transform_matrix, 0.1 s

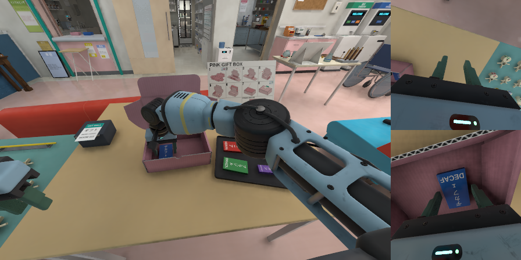R 600 54 803, 1 0 -100, 0 100 0, 71. L 380 318 939, 0 -1 -100, 0 100 -1, 40. Base. Head -9 41. Camera 220 -14 1246, 74 -12 -66, -16 -99 0
right matrix: -1.000 -0.002 0.012 0.600 -0.002 1.000 0.003 0.054 -0.012 0.003 -1.000 0.803; gripper: 0.071
left matrix: -1.000 0.000 -0.005 0.380 0.000 1.000 -0.010 0.318 0.005 -0.010 -1.000 0.939; gripper: 0.040
base: 0.000 0.000 0.000
head: -0.165 0.721

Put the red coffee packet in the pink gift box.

right matrix: -1.000 -0.002 0.012 0.600 -0.002 1.000 0.003 0.052 -0.012 0.003 -1.000 0.846
